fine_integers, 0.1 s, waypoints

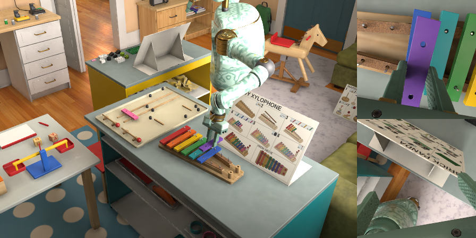R 327 -363 382, 41 -2 -91, -2 -100 1, 110. L 152 751 107, 13 12 -98, 73 -68 1, 27. Base. Camera 196 2119 1127, 6 -83 -55, -100 -8 0
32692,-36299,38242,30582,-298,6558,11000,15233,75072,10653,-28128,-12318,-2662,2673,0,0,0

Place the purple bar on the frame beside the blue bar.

32696,-36347,38330,30568,-331,6590,11000,13736,77165,10437,-28274,-11897,-2639,0,-6,-17,1
